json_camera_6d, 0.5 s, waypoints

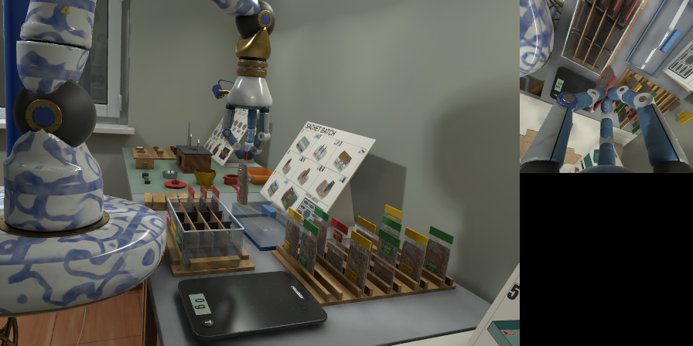R -28 -42 789, -8 97 22, 93 -1 36, 4, tips 0 -11 146, 9 5 146, -7 5 145. Base. Camera 367, 9 -97 -21
{"arm": {"position": [-0.028, -0.042, 0.789], "rotation": [-0.350, -0.233, 0.907, 0.934, -0.007, 0.358], "gripper": 0.004, "thumb": [0.000, -0.011, 0.146], "index": [0.009, 0.005, 0.146], "middle": [-0.007, 0.005, 0.145]}, "base": [0.000, 0.000, 0.000]}

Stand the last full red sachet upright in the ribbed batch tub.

{"arm": {"position": [-0.176, -0.076, 0.884], "rotation": [-0.350, -0.241, 0.905, 0.933, -0.001, 0.360], "gripper": 0.002, "thumb": [0.000, -0.010, 0.146], "index": [0.009, 0.005, 0.145], "middle": [-0.007, 0.004, 0.146]}, "base": [0.000, 0.000, 0.000]}
